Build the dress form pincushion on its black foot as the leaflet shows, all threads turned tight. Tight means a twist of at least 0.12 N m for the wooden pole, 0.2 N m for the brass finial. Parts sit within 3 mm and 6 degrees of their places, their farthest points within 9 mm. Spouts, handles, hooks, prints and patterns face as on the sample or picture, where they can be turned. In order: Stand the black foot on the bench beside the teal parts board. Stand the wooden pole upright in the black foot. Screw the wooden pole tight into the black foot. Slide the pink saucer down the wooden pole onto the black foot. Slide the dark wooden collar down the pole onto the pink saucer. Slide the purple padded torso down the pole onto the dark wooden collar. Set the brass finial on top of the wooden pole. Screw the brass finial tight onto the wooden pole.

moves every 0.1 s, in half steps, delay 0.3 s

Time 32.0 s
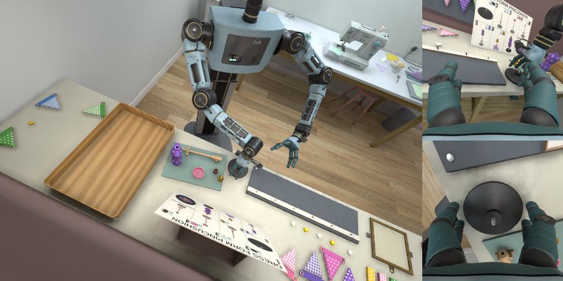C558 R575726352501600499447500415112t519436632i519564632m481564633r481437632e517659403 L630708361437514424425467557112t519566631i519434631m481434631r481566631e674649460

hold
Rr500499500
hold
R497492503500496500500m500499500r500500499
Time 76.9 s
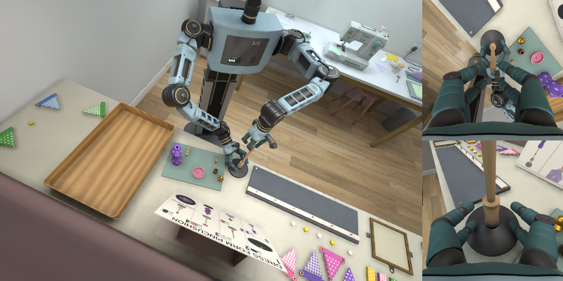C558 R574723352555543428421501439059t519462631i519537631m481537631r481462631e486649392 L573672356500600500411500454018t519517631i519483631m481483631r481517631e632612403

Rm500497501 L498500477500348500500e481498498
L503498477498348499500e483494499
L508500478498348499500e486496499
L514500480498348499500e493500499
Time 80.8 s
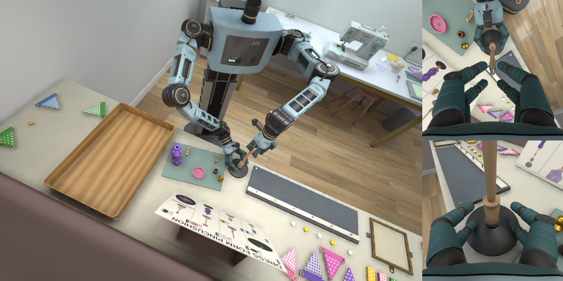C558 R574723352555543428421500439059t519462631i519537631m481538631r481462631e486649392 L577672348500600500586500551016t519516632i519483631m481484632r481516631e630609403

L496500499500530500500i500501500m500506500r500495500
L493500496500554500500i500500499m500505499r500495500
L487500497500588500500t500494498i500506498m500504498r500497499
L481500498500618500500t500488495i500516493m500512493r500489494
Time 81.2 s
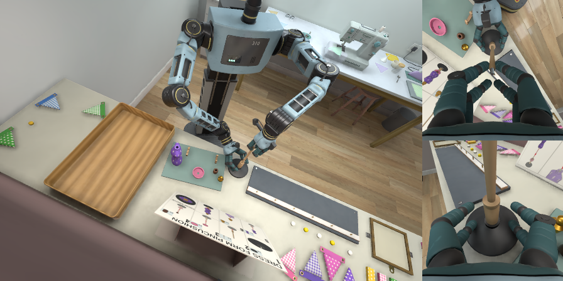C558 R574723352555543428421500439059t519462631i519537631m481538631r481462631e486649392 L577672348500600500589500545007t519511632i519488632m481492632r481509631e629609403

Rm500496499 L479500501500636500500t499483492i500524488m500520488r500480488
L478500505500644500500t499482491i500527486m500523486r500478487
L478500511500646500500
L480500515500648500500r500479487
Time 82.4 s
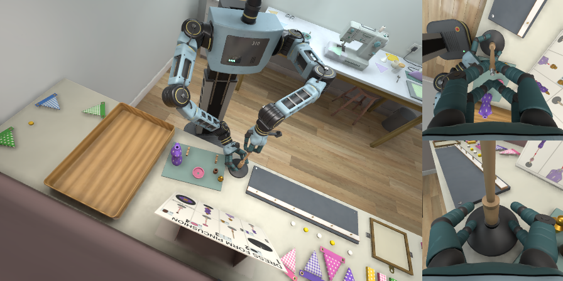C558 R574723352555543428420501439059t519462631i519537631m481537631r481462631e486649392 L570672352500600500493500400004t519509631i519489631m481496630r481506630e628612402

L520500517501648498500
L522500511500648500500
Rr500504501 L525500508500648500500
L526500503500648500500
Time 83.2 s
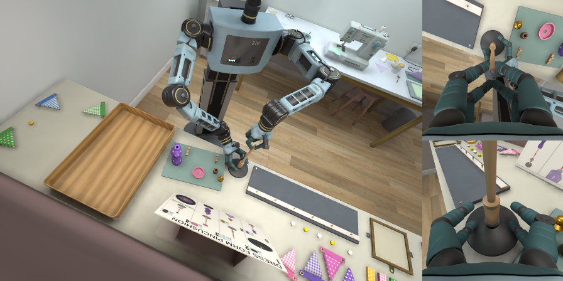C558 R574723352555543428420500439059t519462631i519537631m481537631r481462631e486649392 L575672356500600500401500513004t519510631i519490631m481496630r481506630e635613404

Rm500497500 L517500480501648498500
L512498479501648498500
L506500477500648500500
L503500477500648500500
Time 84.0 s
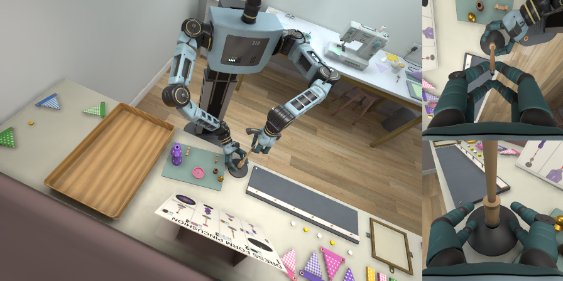C558 R574723352555543428421500439059t519462631i519537631m481538631r481463631e486649392 L579672351500600500519500598004t519510631i519489631m481496630r481506630e635614404

hold
hold
Rr500503500
Lt500485493i500522488m500519489r500482490
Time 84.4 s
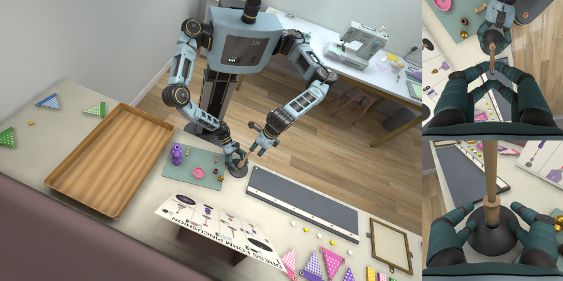C558 R574723352555543428421500439059t519462631i519537631m481538631r481463631e487649392 L578672349500600500563500578004t519509631i519489631m481496630r481506630e632615403

L502498501500494500500t500494497i500510496m500508496r500492496
L503498503500484500500t500501500i500499500m500499500r500501500
L506500508500450500500t500503500i500497500m500497500r500503500
Rm500496499r500502500 L508500512500410500500t500504500i500496500m500496500r500504500
L508500519499378502500t499507499i500493499m500491500r500508500
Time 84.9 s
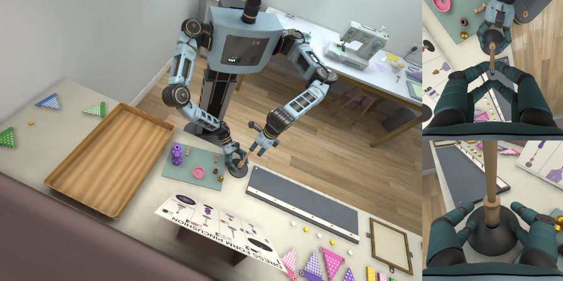C558 R574723352555543428421500439059t519462631i519537631m481538631r481463631e487649392 L578672349500600500563500577004t519510631i519489631m481495630r481506630e632615403

L505500522499362502500t499505499i500496499m500491500
L501500524500356500500t500502500i500498500r500506501
L497500523500354500500
Rm500495500r500502501 L492500522500354500500e507494504
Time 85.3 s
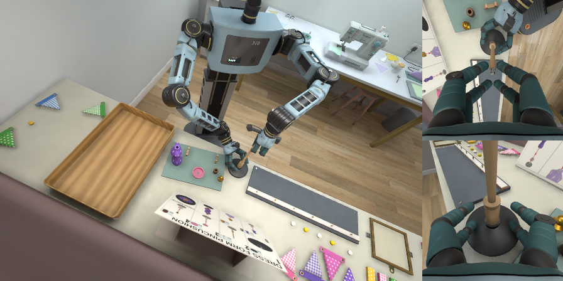C558 R574723352555543428421500439059t519462631i519537631m481538631r481463631e486649392 L579672350500600500529500596014t519515631i519485631m481490631r481511630e634615403

L488500521500354500500r500501500e503490503
L483500517500354500500m500499501
L481500513500354500500
L478500508499354502500
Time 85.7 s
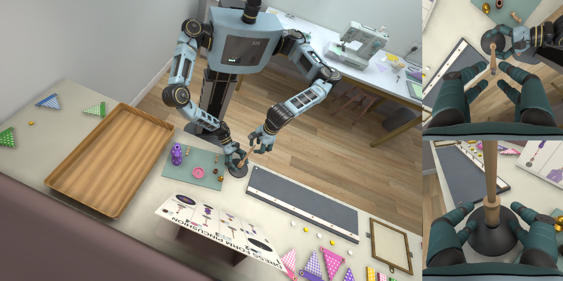C558 R574723352555543428421501439059t519462631i519537631m481538631r481463631e486649392 L579672353500600500461500592018t519517631i519482631m481484631r481516631e636614404

Rm500495500 L479500503499356502500
Rm500495501 L483500502499390502500
L492500501500434500500
hold
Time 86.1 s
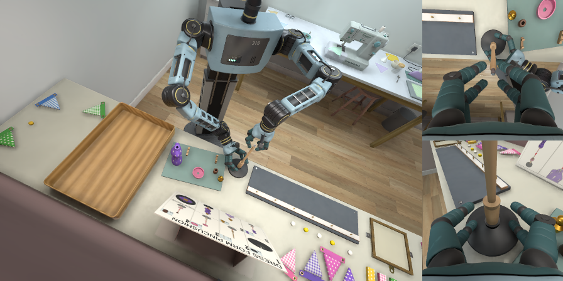C558 R574723352555543429421501439059t519462631i519537631m481538631r481463631e486649392 L576672356501600500404501526018t519517631i519482631m481483631r481517631e635613404

Rr500502500
Rm500495500
hold
Lt500494500i500506500m500506500r500495500
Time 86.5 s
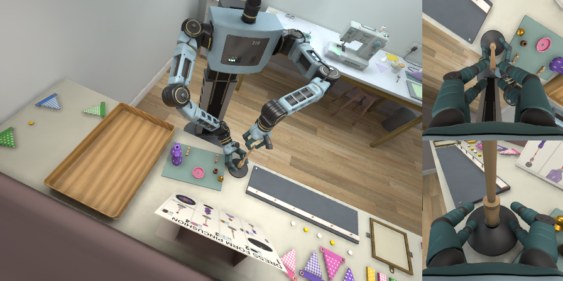C558 R574723352555543428421500439059t519462631i519537631m481538631r481462631e486649393 L574672356500600500402500479018t519517631i519482631m481483631r481517631e634613403

L503500500500502500500
L503500500500506500500t500494500i500506500m500506500r500495500
L503500500500512500500t500499500i500506500m500506500r500495500
L504500501500518500500i500506500m500506500r500495500
L507500501502532501500i500501499m500506499r500495500
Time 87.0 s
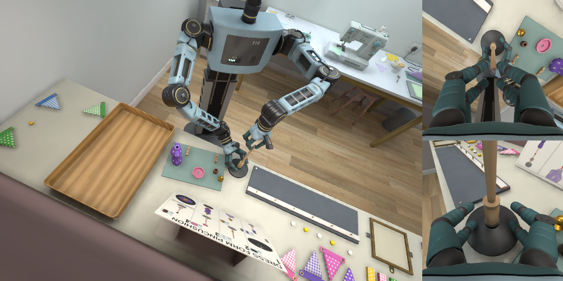C558 R574723352555543428420500439059t519462631i519537631m481538631r481462631e486649393 L574672356501600500402501478011t519513631i519486631m481486632r481514631e634613403

L510500500502552501500r500495500
L514500499500582500500t500496498i500506497m500504498r500497498
L517500498500606500500t500490496i500516494m500512494r500489494
Rm500495499 L519500495500624500500t500484493i500524488m500521488r500480488
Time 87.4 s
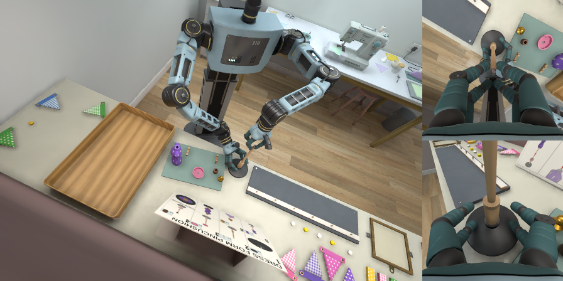C558 R574723352555543428420500439059t519462631i519537631m481538631r481462631e486649393 L574672356501600500401501487007t519513632i519489632m481493631r481508631e634613403

L520500491500630500500t499483492i500527486m500523486r500478487
L519500487500632500500
L516500484500634500500i500526486
Rm500495500 L513500485500634500500
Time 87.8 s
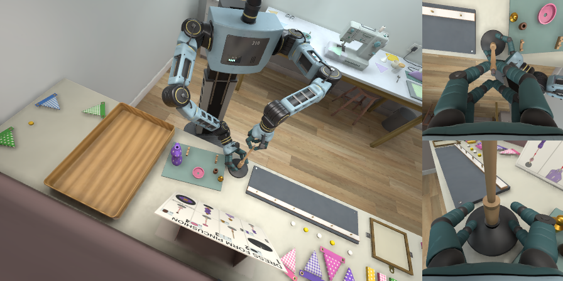C558 R574723352555543428420500439059t519462631i519537631m481537631r481462631e486649393 L576672356500600500407500537004t519511631i519491631m481495630r481506630e636613404

L510500482500634500500t500483492
L505500481500634500500
L502500481500634500500
L498500480500634500500
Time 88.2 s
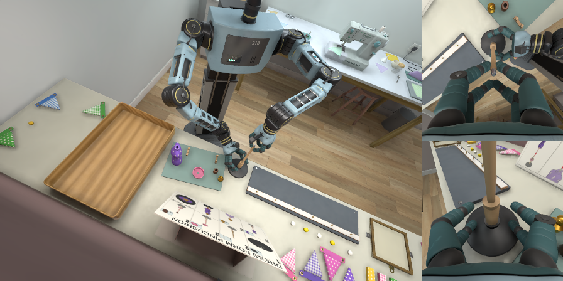C558 R574723352555543428421501439059t519462631i519537631m481537631r481462631e486649393 L579672353500600500456500590004t519511631i519491631m481496630r481506630e636614404

L496500483500618500500
L498500490500580500500
L501500496500542500500
hold
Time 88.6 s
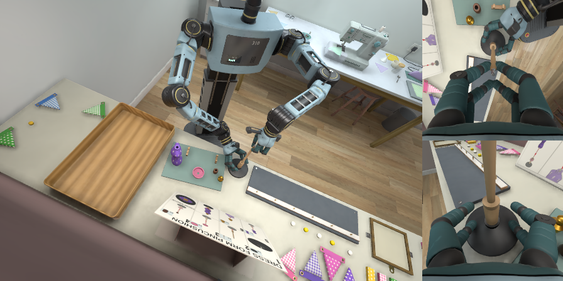C558 R574723352555543428421500439059t519462631i519537631m481537631r481462631e486649392 L579672350500600500528500596004t519511631i519491631m481496630r481506630e634615403

hold
Rr500503500
Lt500486493i500522488m500519489r500482489
Lt500494498i500510496m500508496r500492496
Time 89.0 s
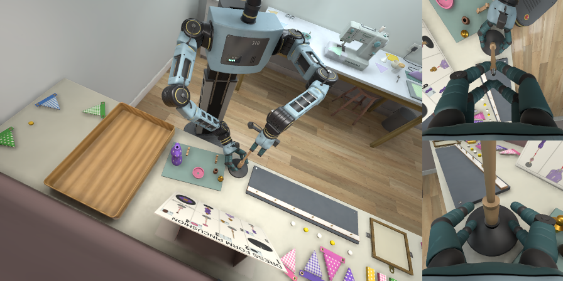C558 R574723352555543428421500439059t519462631i519537631m481537631r481462631e486649393 L578672349500600500559500581004t519511631i519491631m481496630r481506630e633615403

Rm500496501 Lt500501500i500499500m500499500r500501500
Lt500503500i500497500m500497500r500503500
L503500500t500505500i500496500m500496500r500504500
Lt500510500i500490499m500488500r500510500
Rm500496500r500503500 Lt499506500m500488501r500510501
Li500494500r500508501
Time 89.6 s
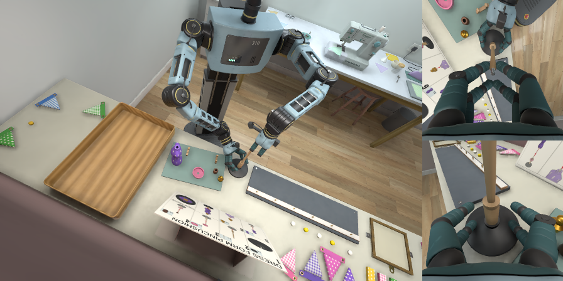C558 R574723352555543428421500439059t519462631i519537631m481537631r481462631e487649393 L578672349500600500560500580007t519512631i519489632m481494631r481508630e633615403

Li500498500
Lm500497500
hold
Lr500501500
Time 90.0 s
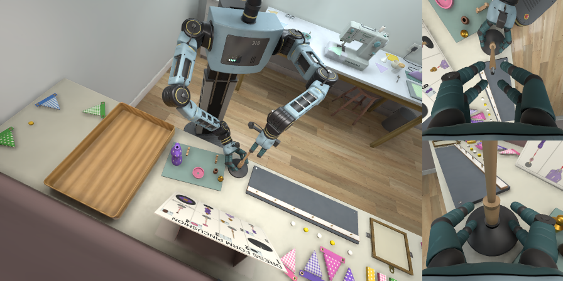C558 R574723352555543428420500440059t519462631i519537631m481538631r481462631e487649393 L579672349500600500560500580024t519520631i519480631m481484631r481517631e633615403

Rr500503500
hold
Rm500496499
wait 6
R496500505t500510500i500490500m500489500r500511500 L500478500500498500500t500509500i500491500m500491500r500510500
R495490506500500500500t500503500i500496500m500495500r500504500 L500456500499490502500t500510500i500490500m500490500r500511500
R492484506502496501500t500507500i500488499m500487499r500513499 L503432497495468506500r500509500
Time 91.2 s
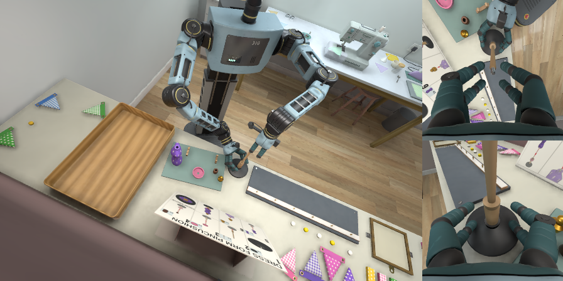C558 R574723352555543428421500439059t519462631i519537631m481538631r481463631e486649393 L578672349500600500559500580024t518520631i519479631m481480631r481520631e633615403

R492482506502492501500t500512498i500481496m500478496r500523496 L511424493491440511500
R493486505503488503500t500517496i500476493m500475493r500526493 L524438483488410518500
R496490505505486504500t500516496i500479493m500478494r500522493 L537462471490388525500e544488516
R496494502505484507500t500496502i500509503m500508503r500491503 L547486459492374532500e549498519
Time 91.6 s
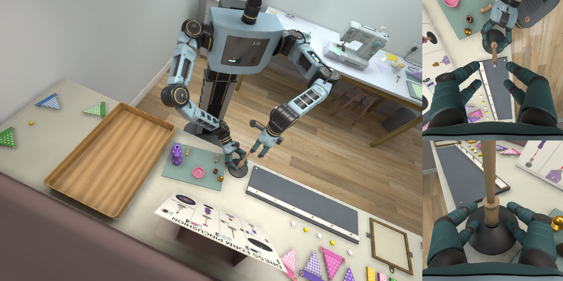C558 R573722352556543429421501439043t519469631i519529631m481530630r481470631e485648392 L579665348498600499552502585043t518530631i519470632m481471631r481529631e633613403

R496496502505482507500t500492503i500513504r500485505 L554498451495370537500
R494496501506480508500t500491503i500514504m500516505r500483505 L555506449497368541500
R496496502506478508500t500496501i500506502m500507502r500493502 L555508449500370544500
R496496499506476508500t499500500i500501500r500499500 L552510452503370549500
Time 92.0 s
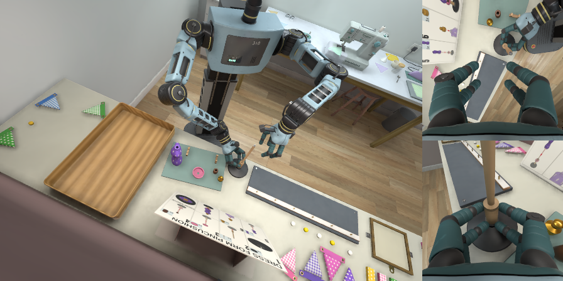C558 R573720353560546435426500433024t519479630i519519629m481515628r481483629e483645391 L584659343489599489493510599044t518530631i519470631m481470631r481530631e640610406

R496498502506476508500t500501499i500498499r500502499 L553510455506372552500
R496498502506476508500 L550512458511374556500
R496496502506478508500 L549510460514376558500
R496496499506480508500 L544510466517378564500
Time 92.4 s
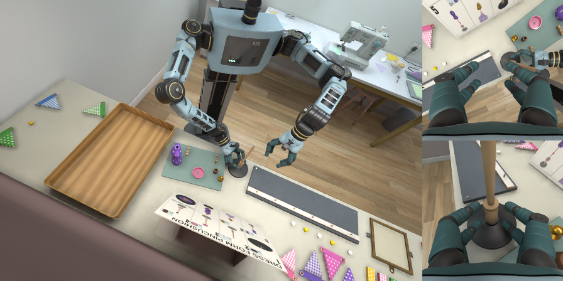C558 R572720353565551444435500424038t518473631i519527632m481526631r481472632e481641390 L592660334477594477428499569044t518530631i519469631m481470631r481530631e648613409

R496496499506482508500 L541508472519382565500
R496498499505484507500 L536506478521388566500
R497498500504486508500 L531506484519396565500
R497500503503486505500 L526504490518412559500
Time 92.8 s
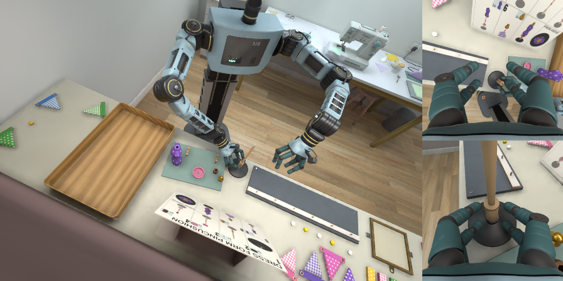C558 R572720353569556454444500417036t519474631i519526631m481526631r481474631e479637389 L599662327467588465406467507044t518530631i519469631m481470631r481530631e654617413

R497502503502488504500 L521504494515430548500
L514500496510456532500
hold
hold
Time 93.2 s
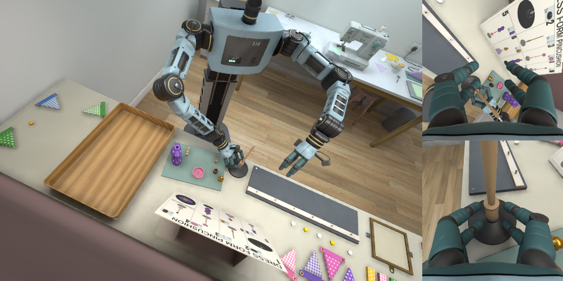C558 R571720353570560461451500413036t519474631i519526631m481526631r481474631e479634388 L605663324461579453433441455044t518530631i519469631m481470631r481530631e660621418

hold
L497500503
hold
Rt500511500i500489500m500489500r500512500
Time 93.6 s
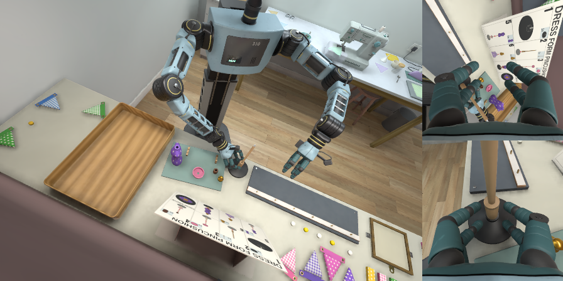C558 R571720353571560463454500411036t519474631i519526631m481526631r481474631e479634388 L606663323460577450447436445044t518530631i519469631m481470631r481530631e662622420

R499500502
Rt500503500i500498500m500497499r500502500
Rt500505498i500491497m500490496r500509497
R497500500t500513494i500479490m500479490r500520490
Rt500521490i500469483m500469483r500531483
Rm500476486
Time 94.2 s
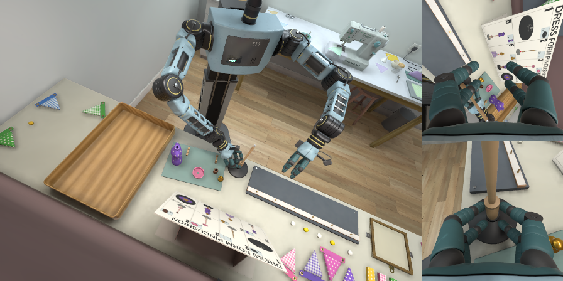C558 R571721353571560463454500411021t519481631i519518631m481517631r481483631e479634388 L606663323460577450447436445044t518530631i519469631m481470631r481530631e662622419

Rt500522490i500470483m500480488r500520488
Ri500470484m500481489
hold
hold
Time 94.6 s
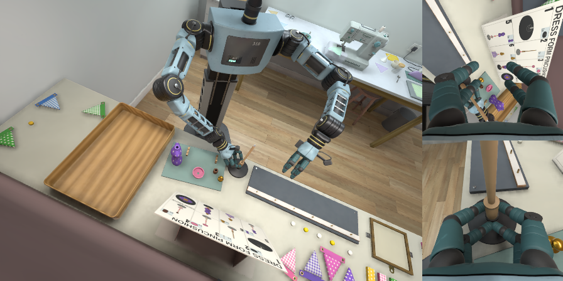C558 R571721353571560463454500411016t519483630i519515629m481505626r481494626e479634388 L606663323460577450447436445044t518530631i519469631m481470631r481530631e662622419

R497500503500502500500
R497500503500506500500
R499500504500512500500
R501500506500518500500
R501500506500528500500
R502500507500536500500
